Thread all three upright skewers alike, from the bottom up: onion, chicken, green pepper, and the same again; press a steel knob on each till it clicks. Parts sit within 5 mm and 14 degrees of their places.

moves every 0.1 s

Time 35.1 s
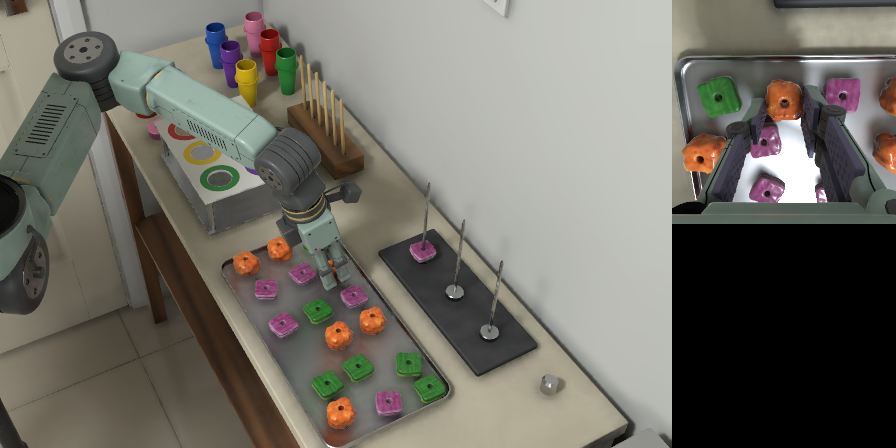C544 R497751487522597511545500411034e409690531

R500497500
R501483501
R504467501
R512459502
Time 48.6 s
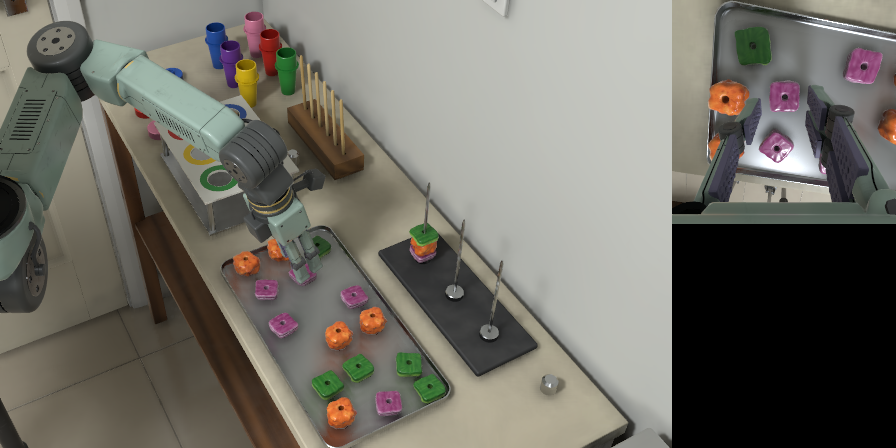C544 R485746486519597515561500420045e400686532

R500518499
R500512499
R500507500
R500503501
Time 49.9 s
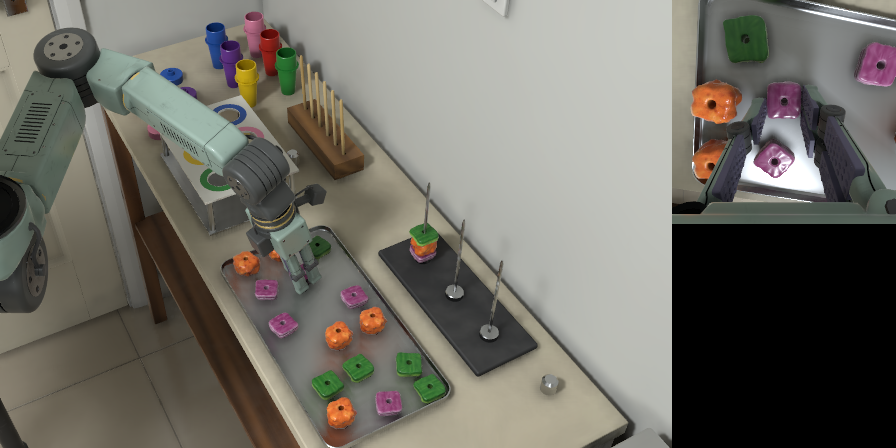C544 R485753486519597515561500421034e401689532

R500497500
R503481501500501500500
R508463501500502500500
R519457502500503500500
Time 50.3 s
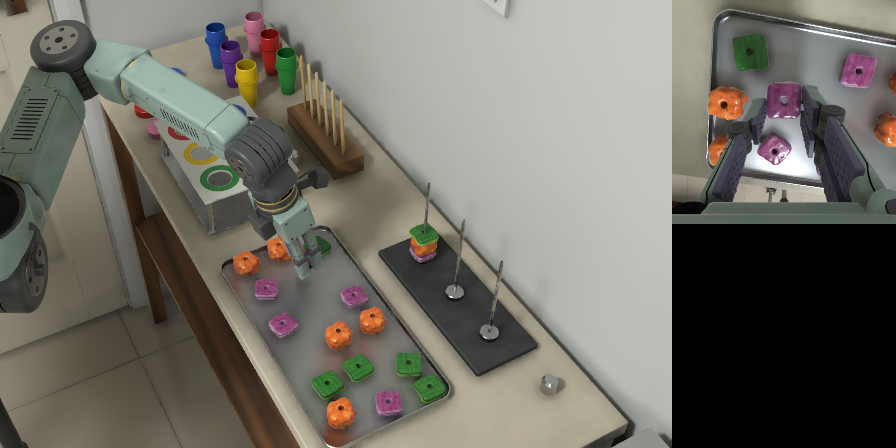C544 R487742487519597515559500420034e402685531

R532459504500503500500
R540463505500504500500
R543465505500505500500
R544465504500505500500
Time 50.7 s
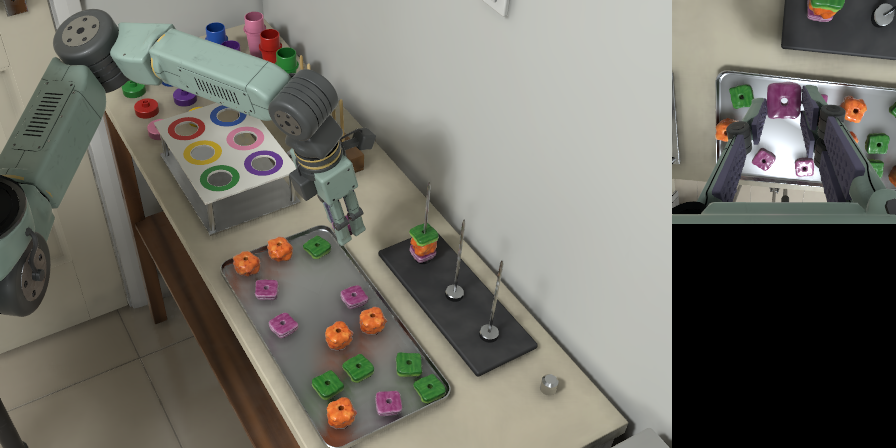C544 R504726489519597513554500416034e413678527

R543466505500504499500
R544465505500504499500
R543466505501504499500
R535473504501504499500
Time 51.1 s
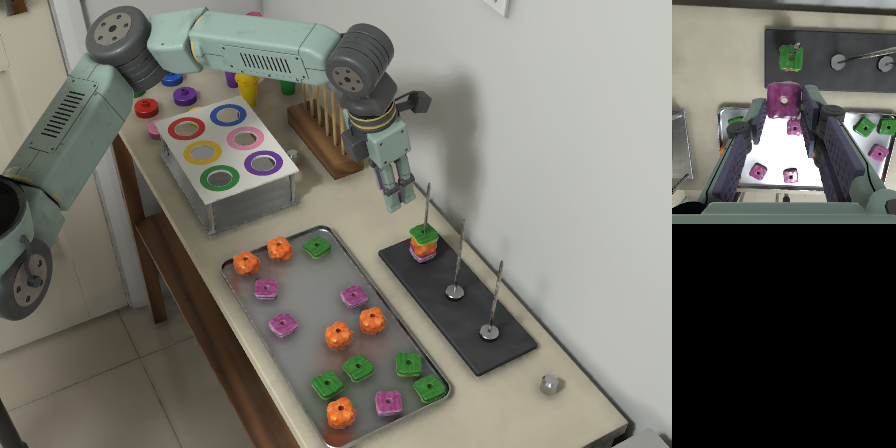C544 R522712491520597511549500413034e427673520

R526479503
R513490502
hold
hold
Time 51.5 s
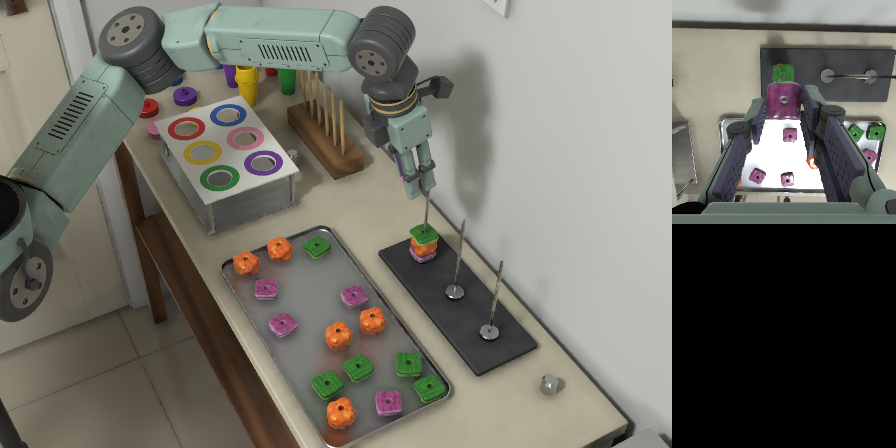C544 R527708491521597511548500412034e433671516

hold
hold
hold
R508500505
R515500509
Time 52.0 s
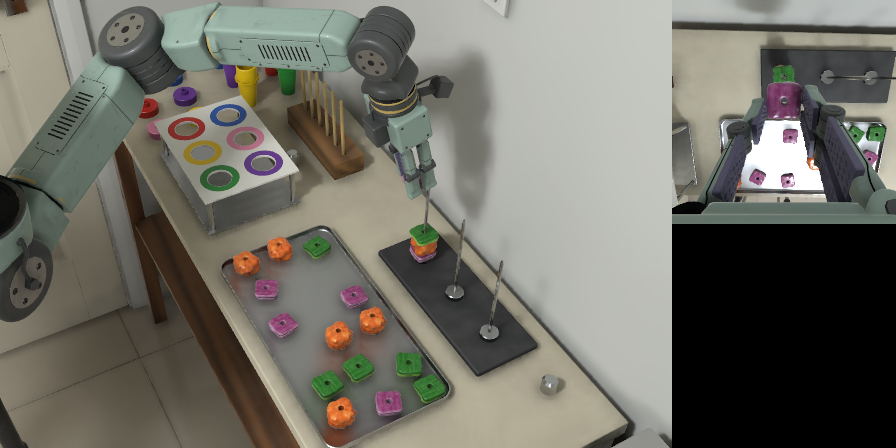C544 R528708492521597512548500412034e433671516

R514502508
R508502505
R503503503
R501505501
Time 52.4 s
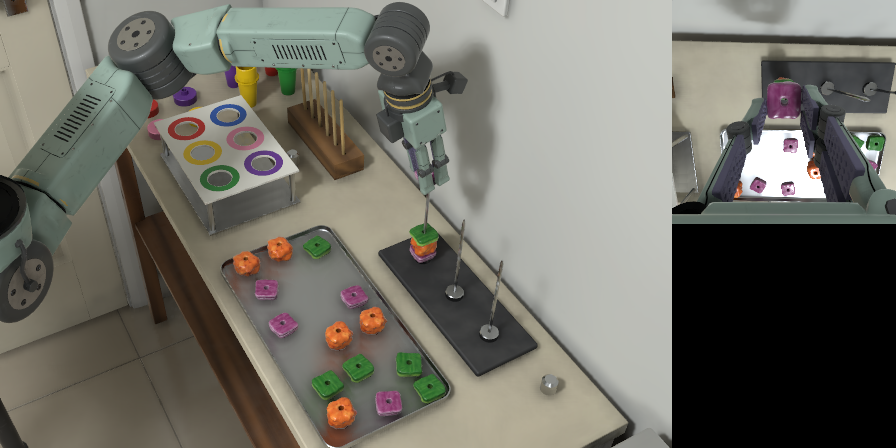C544 R532709495521597511548500412034e436672515

R500508500
R500511500
R500518500
R500526500
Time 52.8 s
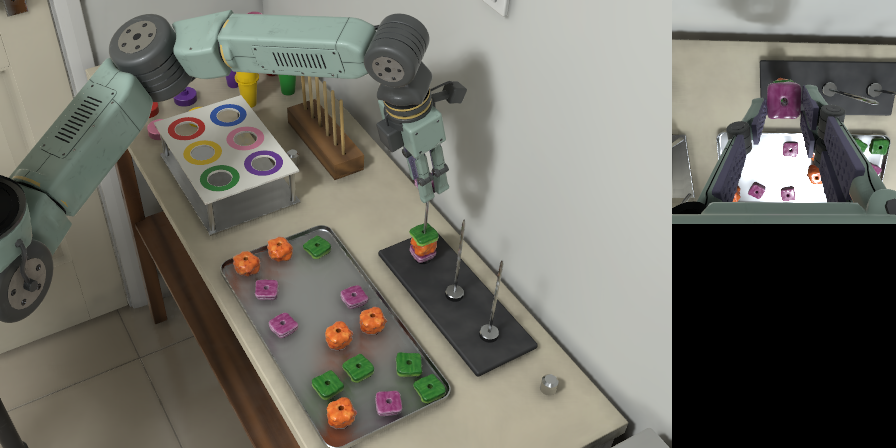C544 R533713494521597511548500412034e436674516

R500537501e498520509
R499543501
R500540500500501500500
R500530500
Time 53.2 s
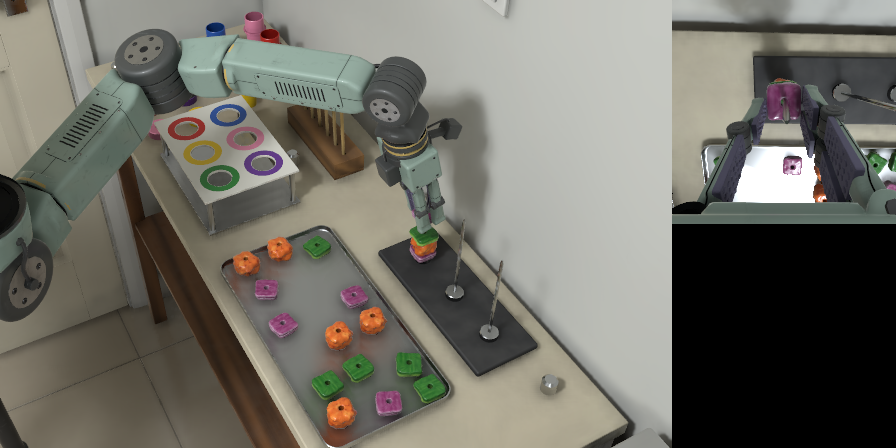C544 R533730494521597511547500412034e435682519

R499519500
R500509501
hold
hold
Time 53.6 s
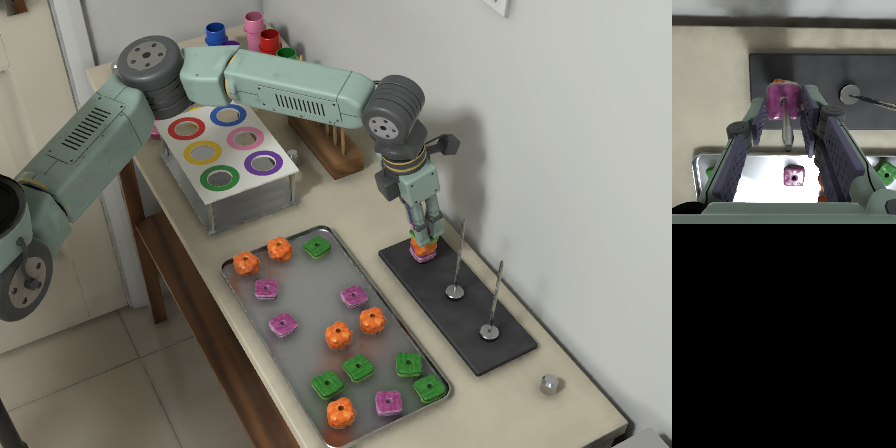C544 R533736494521597511547500412034e435685520

hold
R500500500500500500510
hold
hold
hold
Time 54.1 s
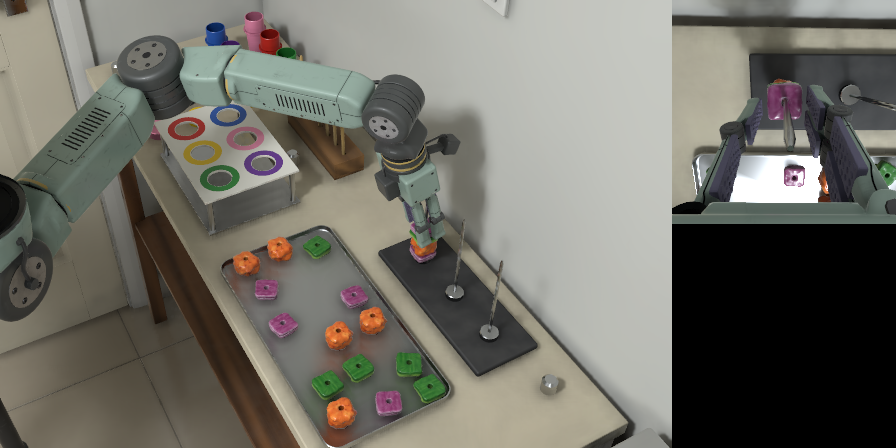C544 R533736495521597511547500412044e435685520

hold
hold
R493496497
R480489492
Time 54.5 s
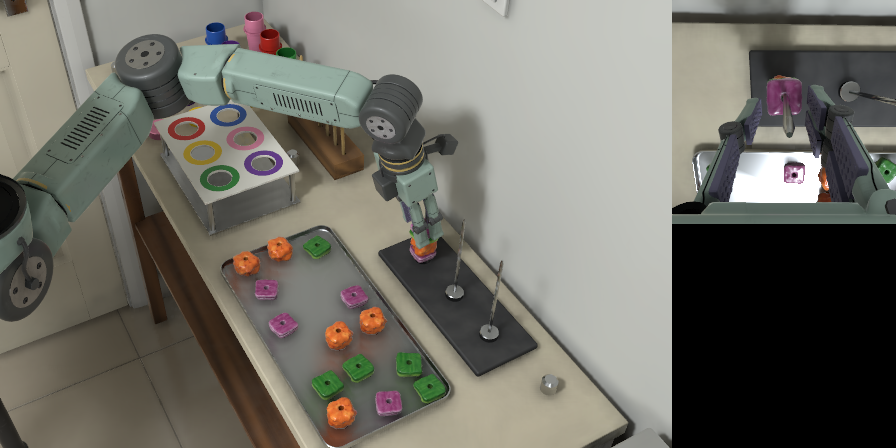C544 R530735494521597511547500412044e435685520

R466489490
R455498493
R448506497
R446509499
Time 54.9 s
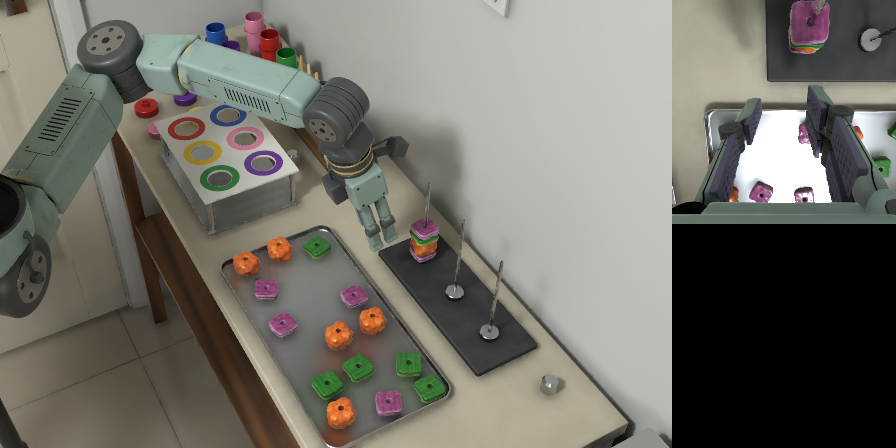C544 R511734491522597512547500412044e421682526

R445510500e455505514
R445510500e454508512
R445510500
R446510500
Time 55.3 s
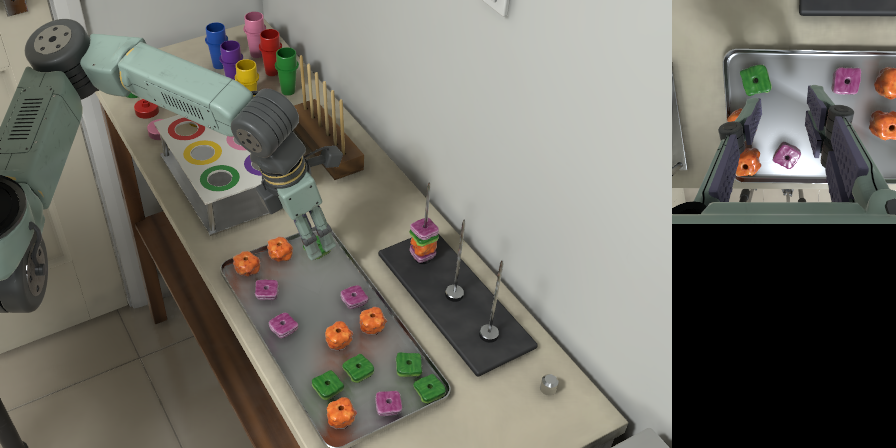C544 R488738491522597512547500412044e400685531

R447510501
R446511501
R452509500499499501500
R461507500
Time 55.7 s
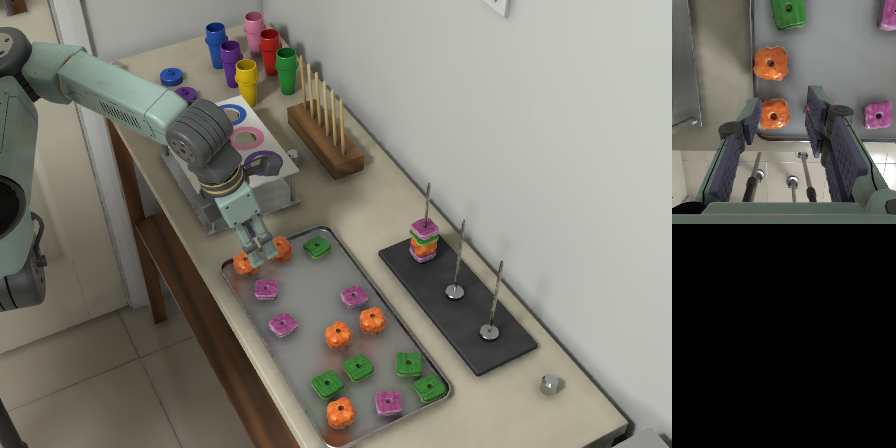C544 R466742491522597512548499412044e378688532

R476505500
hold
hold
R500500500500500501500
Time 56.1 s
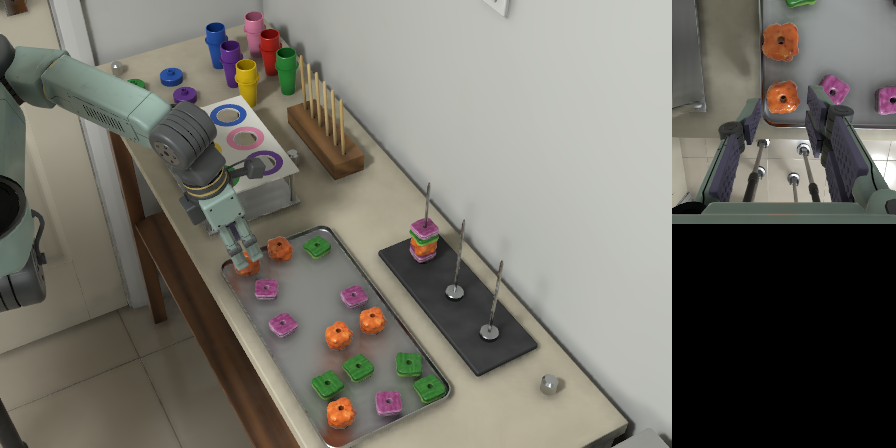C544 R462743491522597511548500412044e372689531

hold
R500501500500497500500
R500502500500491500500
R500506500500489500500
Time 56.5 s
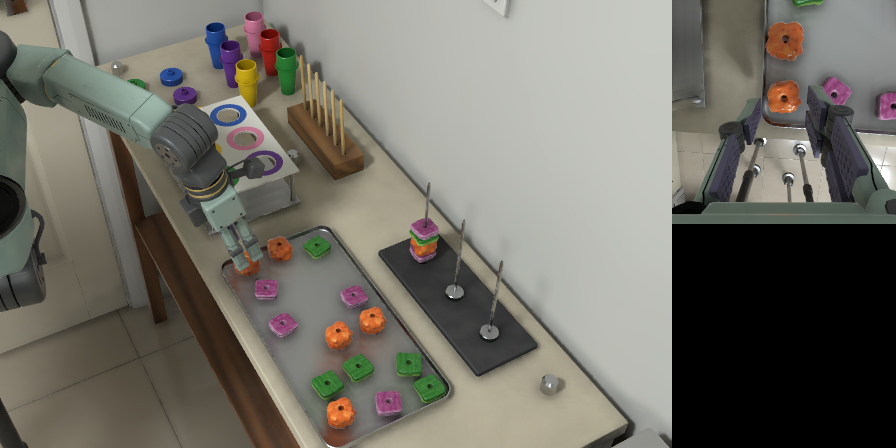C544 R462744491520597513555500416044e372688531

R500511500500492500500
R500515500
R500515500
R500513500
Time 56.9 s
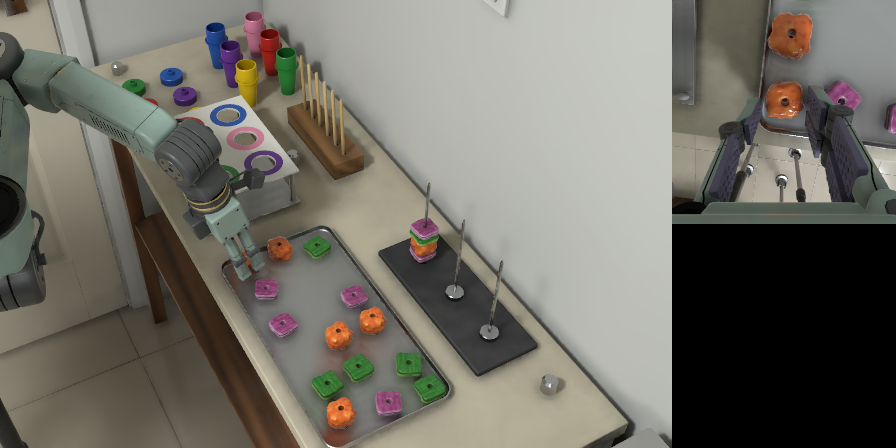C544 R462750491520597514559500419044e374690531

R500508500
R500504500
hold
hold
hold
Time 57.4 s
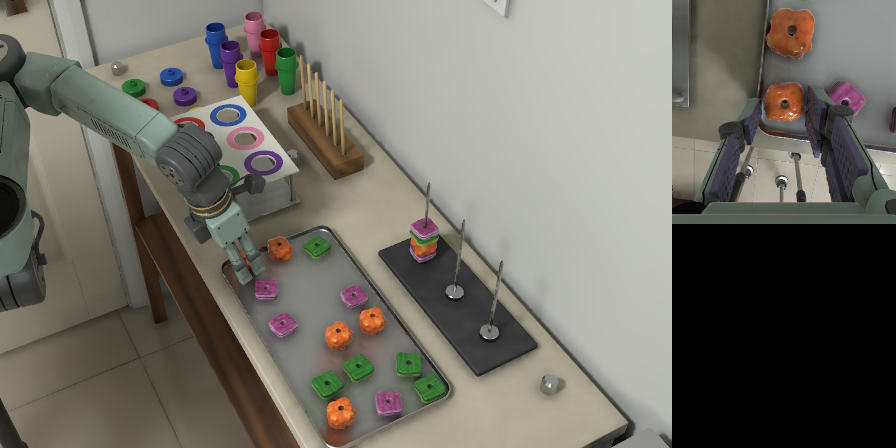C544 R462751491520597514559500419044e374691531

R500500500501500501487
hold
R500500500500500500500
hold
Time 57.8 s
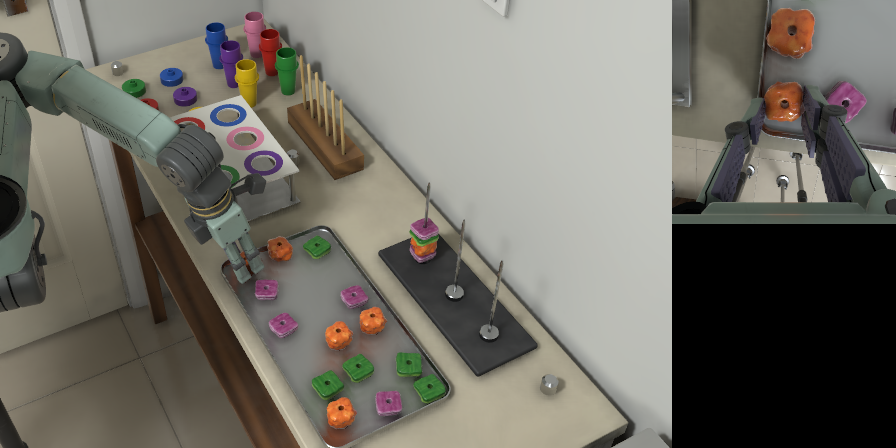C544 R462751491519597514559500419036e375690531

hold
hold
R501490500
R504473500e504491499
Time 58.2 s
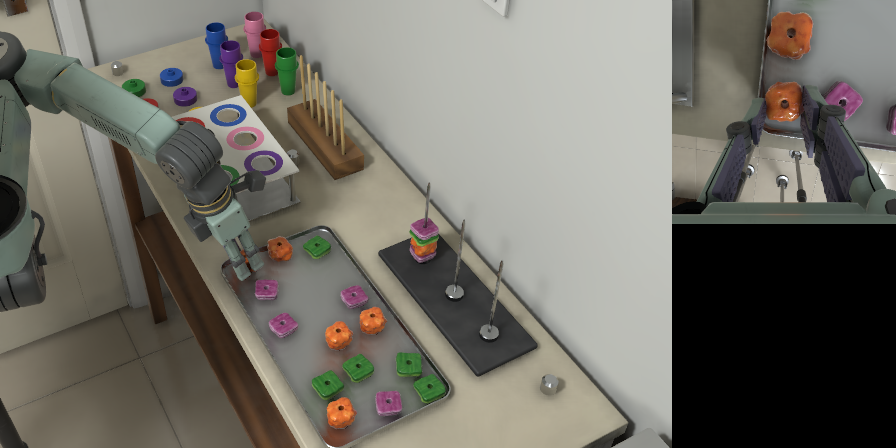C544 R463748491519597514559500419034e374690531

R513463500500501500500
R528465500500502500500
R540469500500503500500
R545473500500503500500
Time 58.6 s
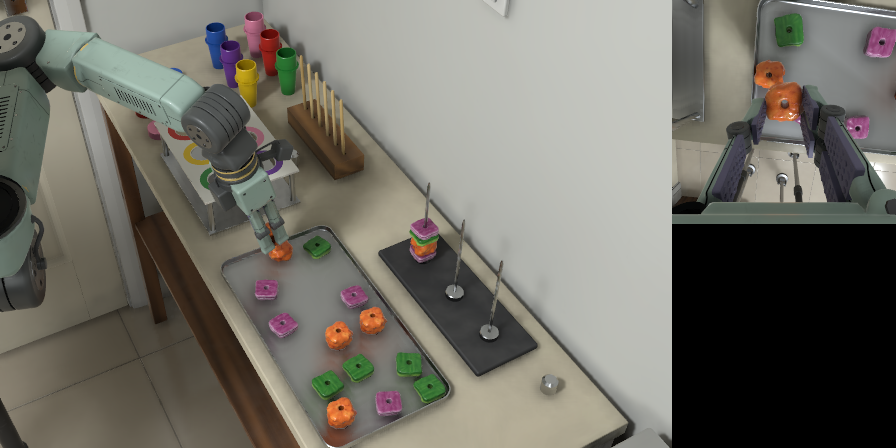C544 R473735491519597514556500417034e385683531

R546475500
R547476500500502499500
R547476500501503499500
R547476500501503499500
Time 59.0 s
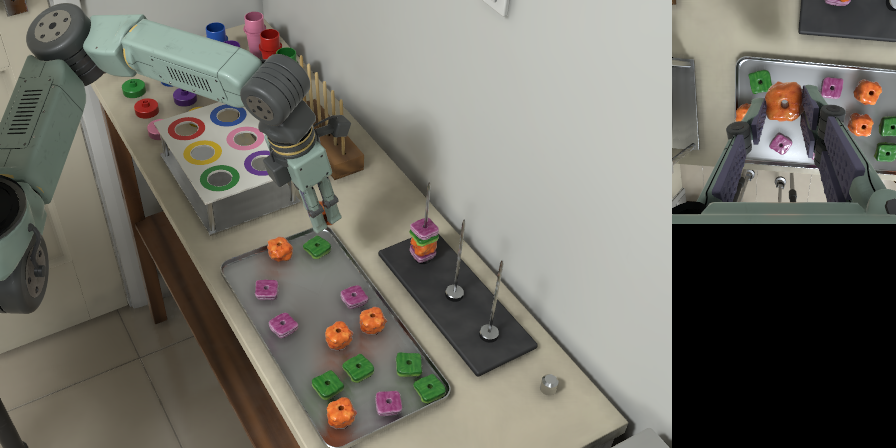C544 R496723491520597513553501415034e404677529

R546476500500503499500
R545476501500503499500
R545477501501503499500
R546477500501502499500
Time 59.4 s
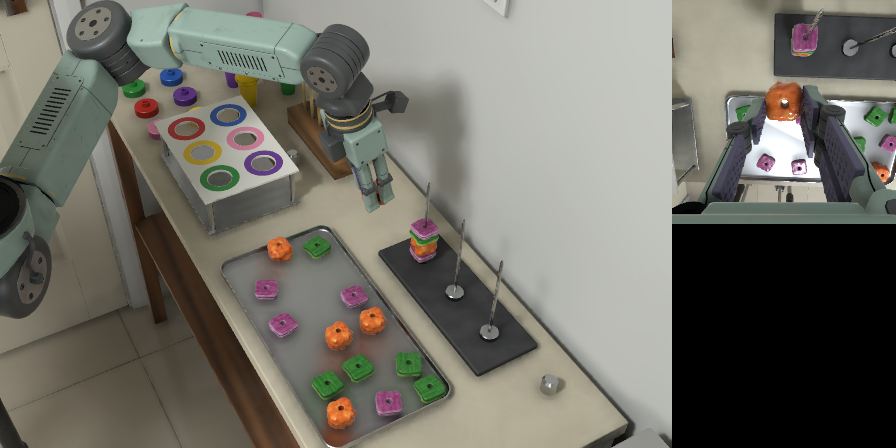C544 R512714491520597512550500413034e420672523

R542479500501502499500
R532484501501502499500
R520489501
hold
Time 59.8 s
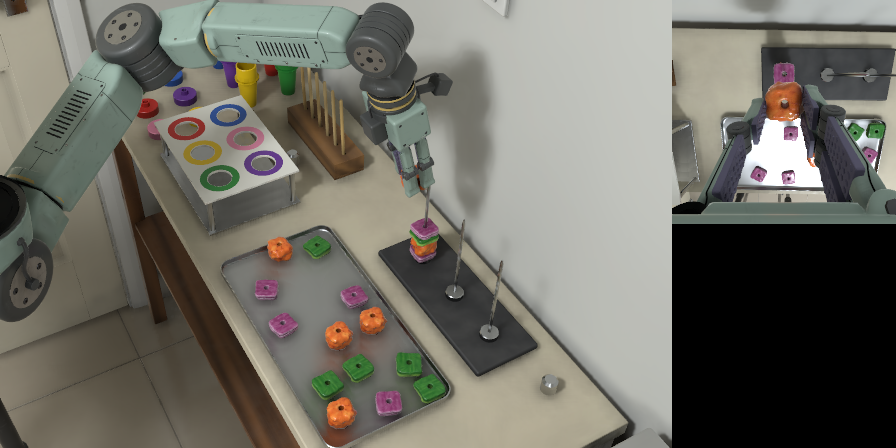C544 R527706491521597512548500412034e432669516

R502500501
hold
hold
hold
R508500505
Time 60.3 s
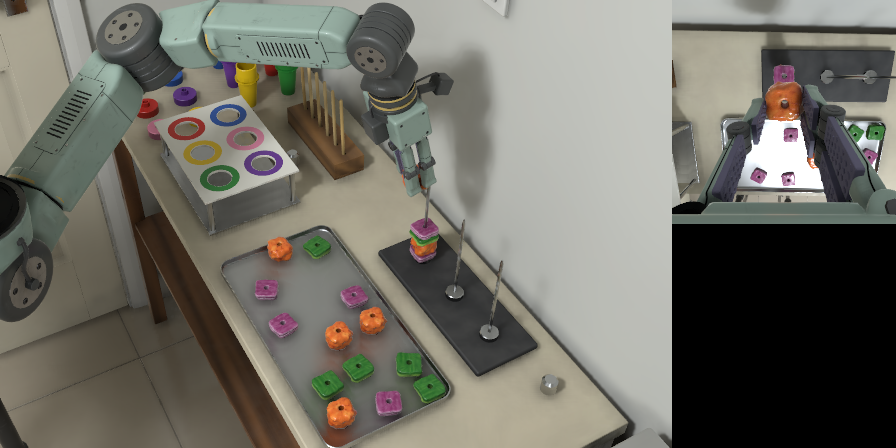C544 R527707491521597512548500412034e432669516

R515500509
R514502508
R509502505
R504503503
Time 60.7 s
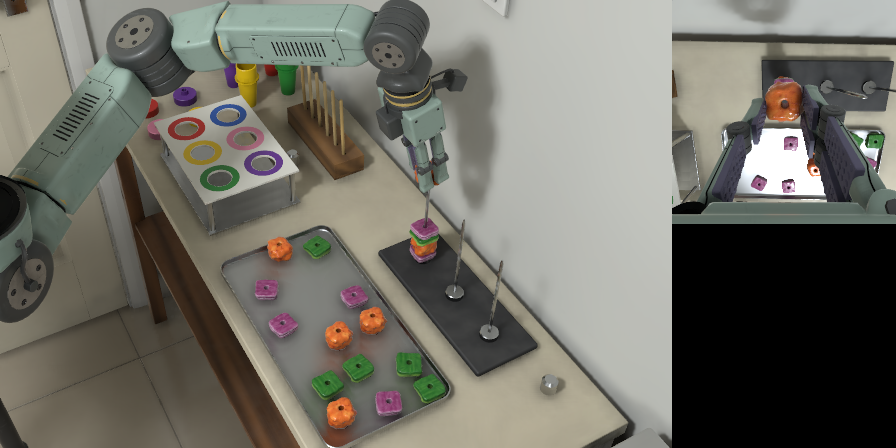C544 R532707494521597512547500412034e436670514

R501505501
R500508500
R500510500
R499516500
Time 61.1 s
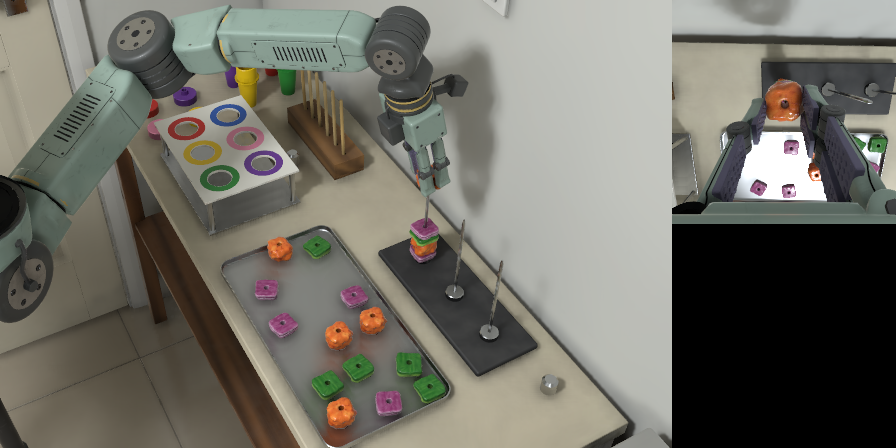C544 R533710495521597512548501412034e436672515

R499523500
R500532500
R500536500
R500534500e501520507
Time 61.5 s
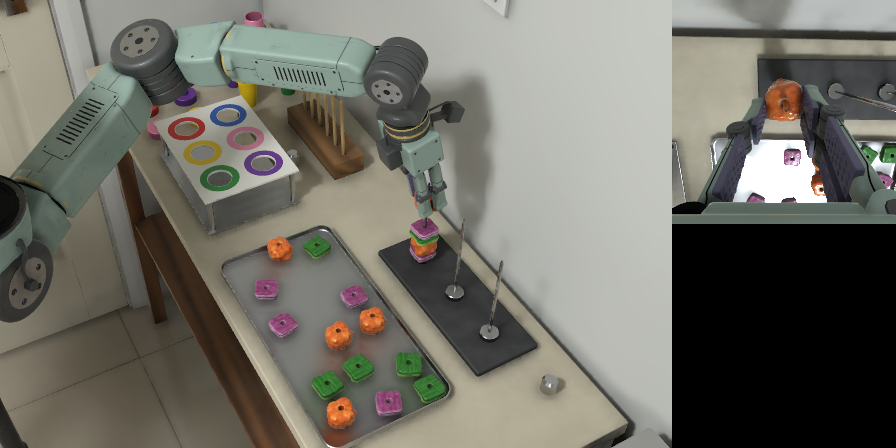C544 R533723495521597512548501412034e435677517

R500527500e500517506
R500518500e499511504
R500508500e500504501
R500502500e499499500
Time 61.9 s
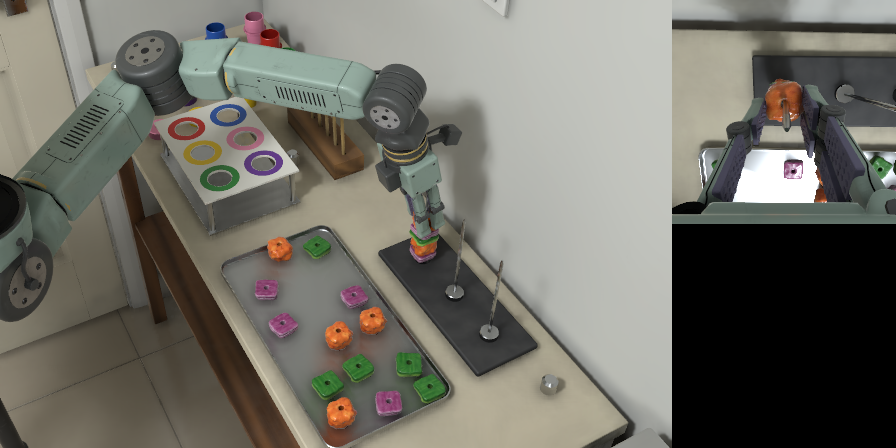C544 R533731495521597512548500412034e436682519

Re499499500
hold
hold
R500500500500500500510
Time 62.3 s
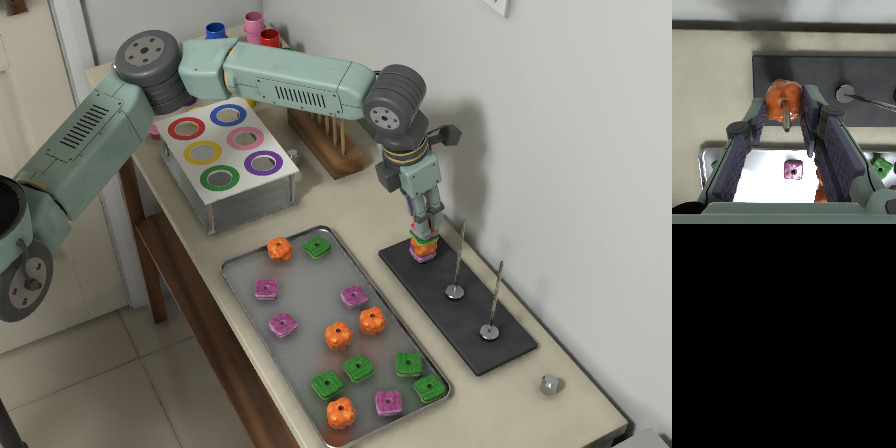C544 R533731495521597512548500412034e435682519

hold
hold
hold
R498498499
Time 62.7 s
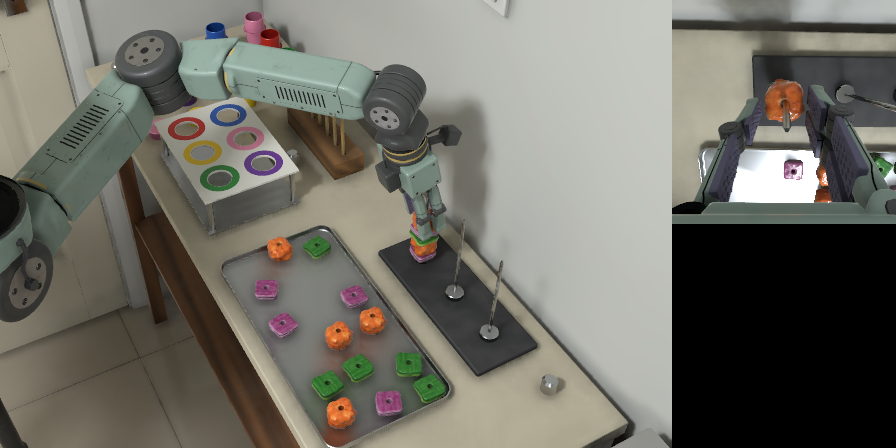C544 R533731495521597512548500412044e435682519

R486492493
R472486486
R458490484499498500500
R450500488499496501500
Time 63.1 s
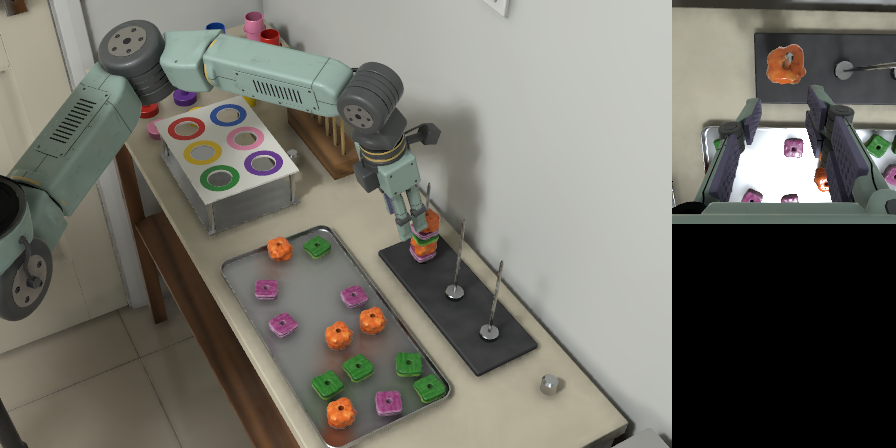C544 R522727490522597512548500412044e428679522

R449513501500493501500
R453522514500490501500
R456528523499489501500
R460528525499490501500
